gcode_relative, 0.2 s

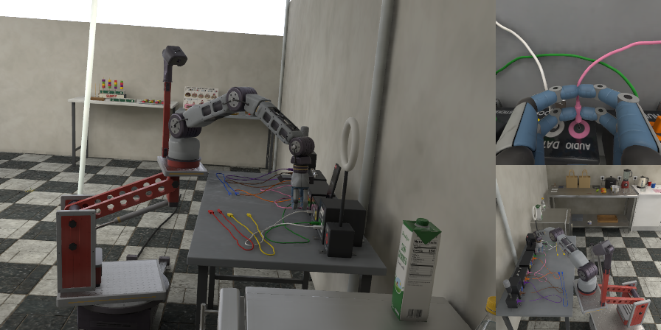R 647 -668 843, 1 -8 -100, 26 96 -7, 0, tips 18 -6 131, 18 6 131, -18 10 131, -18 -11 131. Base. Camera -95 -2401 1420, 28 94 -21, 96 -27 7

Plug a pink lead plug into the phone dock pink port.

G91 G1 X4.2 Y-1.3 Z0.0 A0.0 B0.0 C0.0 S0.5
M100 (thumb) -0.1 1.0 -1.1
M100 (index) 0.0 -1.1 -2.1
M100 (middle) 0.0 -1.5 -2.0
M100 (ring) 0.0 1.5 -2.0
